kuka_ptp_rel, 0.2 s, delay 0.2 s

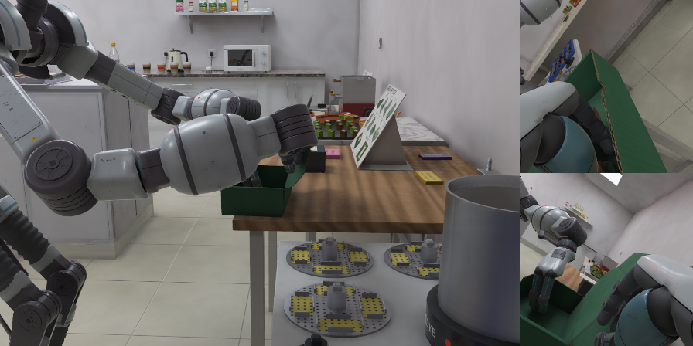R joints 74 35 -29 72 113 -79 -71, 811 -184 207, 5 56 -82, 8 82 57, 9, tips 22 45 152, 30 75 154, 6 74 153. L joints 77 41 -60 102 76 -56 -49, 711 49 73, 29 -4 -96, 2 100 -4, 10, tips 20 -43 152, 29 -72 152, 6 -75 154. Torso joints 428. Base. Camera 798 -1400 492, -5 97 -25, 100 5 -1

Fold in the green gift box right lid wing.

R: PTP_REL {A1 -5.25, A2 3.25, A3 0.94, A4 9.14, A5 -4.47, A6 10.15, A7 7.88}
R: GRIP(16.3)
L: PTP_REL {A1 -0.01, A2 -0.02, A3 0.03, A4 -0.17, A5 0.16, A6 0.02, A7 -0.19}
L: GRIP(5.6)
L: SET_thumb({thumb_x 0.5, thumb_y -1.1, thumb_z -0.5})
